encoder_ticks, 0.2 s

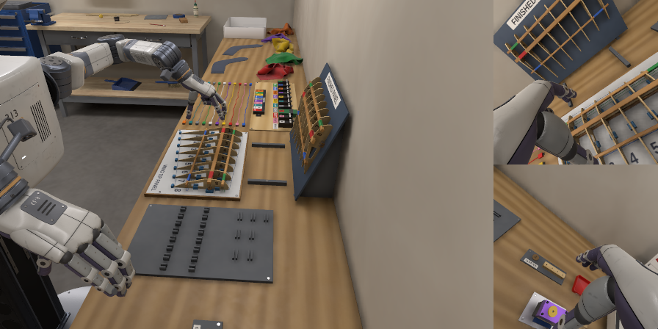R joints 79 88 -50 120 -96 84 -148, 450 -396 263, 0 -1 -100, 100 0 0, 96, tips 15 -12 123, 21 106 124, 4 106 125, -13 107 122, -28 104 102. L joints 76 86 -69 127 66 -67 46, 480 357 151, 4 1 -100, -100 -1 -4, 96, tips 15 11 123, 24 -105 125, 7 -105 125, -10 -40 66, -21 -39 59. Torso joints 668. Base. Camera 691 -707 646, -6 84 -54, 100 7 1
2947,3045,1480,3419,957,3005,368,96,15,-12,123,21,106,124,4,106,125,-13,107,122,-28,104,102,2913,3024,1261,3491,2795,1283,2567,96,15,11,123,24,-105,125,7,-105,125,-10,-40,66,-21,-39,59,668,0,0,2048

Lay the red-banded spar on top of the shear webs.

2947,3044,1480,3418,956,3006,368,96,15,-12,123,21,106,124,4,106,125,-13,107,122,-28,104,102,2937,3047,1289,3479,2877,1244,2511,96,15,12,124,24,-105,125,7,-106,125,-10,-40,65,-21,-39,59,668,0,0,2048
